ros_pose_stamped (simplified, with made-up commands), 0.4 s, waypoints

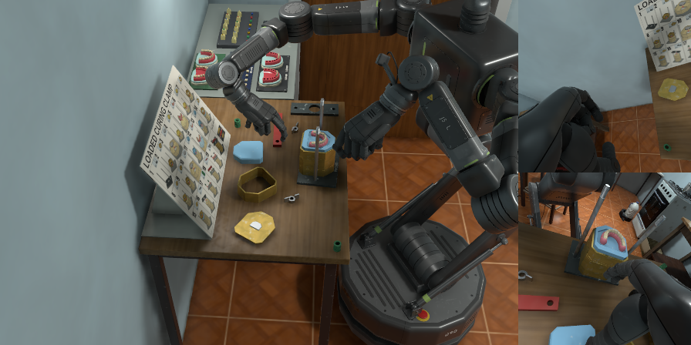R 481 -207 112, -12 -8 -99, -66 75 2, 96, tips 15 -12 123, 24 105 124, 6 105 125, -10 40 66, -21 39 60. L 431 215 354, 1 0 -100, -100 0 -1, 19, tips 17 -23 107, 17 -71 108, 6 -43 74, -10 -40 66, -22 -39 59. Base. Camera 947 1007 1219, -24 -67 -70, -93 37 -3
right_pose: {position: {x: 0.4806, y: -0.2073, z: 0.1116}, orientation: {x: 0.350, y: -0.934, z: 0.018, w: 0.071}}
right_gripper: {position: 0.0960}
right_thumb: {thumb_x: 0.0149, thumb_y: -0.0119, thumb_z: 0.1231}
right_index: {index_x: 0.0239, index_y: 0.1047, index_z: 0.1243}
right_middle: {middle_x: 0.0059, middle_y: 0.1053, middle_z: 0.1252}
right_ring: {ring_x: -0.0097, ring_y: 0.0401, ring_z: 0.0658}
right_little: {little_x: -0.0211, little_y: 0.0387, little_z: 0.0598}
left_pose: {position: {x: 0.4314, y: 0.2145, z: 0.3541}, orientation: {x: -0.706, y: 0.708, z: -0.001, w: 0.004}}
left_gripper: {position: 0.0186}
left_thumb: {thumb_x: 0.0168, thumb_y: -0.0234, thumb_z: 0.1068}
left_index: {index_x: 0.0168, index_y: -0.0706, index_z: 0.1078}
left_middle: {middle_x: 0.0062, middle_y: -0.0434, middle_z: 0.0740}
left_ring: {ring_x: -0.0099, ring_y: -0.0401, ring_z: 0.0658}
left_little: {little_x: -0.0216, little_y: -0.0387, little_z: 0.0595}
base: {forward: 0.0000, left: 0.0000, turn_left: 0.000}

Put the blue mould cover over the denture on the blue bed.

right_pose: {position: {x: 0.5235, y: -0.2408, z: 0.0465}, orientation: {x: 0.556, y: -0.831, z: -0.004, w: 0.003}}
right_thumb: {thumb_x: 0.0150, thumb_y: -0.0117, thumb_z: 0.1230}
right_index: {index_x: 0.0242, index_y: 0.1053, index_z: 0.1245}
right_ring: {ring_x: -0.0097, ring_y: 0.0402, ring_z: 0.0650}
right_little: {little_x: -0.0209, little_y: 0.0387, little_z: 0.0598}
left_pose: {position: {x: 0.4315, y: 0.2152, z: 0.3539}, orientation: {x: -0.706, y: 0.708, z: -0.001, w: 0.003}}
left_gripper: {position: 0.0185}
left_thumb: {thumb_x: 0.0168, thumb_y: -0.0227, thumb_z: 0.1076}
left_index: {index_x: 0.0167, index_y: -0.0702, index_z: 0.1079}
left_middle: {middle_x: 0.0062, middle_y: -0.0435, middle_z: 0.0741}
left_ring: {ring_x: -0.0099, ring_y: -0.0401, ring_z: 0.0657}
left_little: {little_x: -0.0214, little_y: -0.0387, little_z: 0.0595}
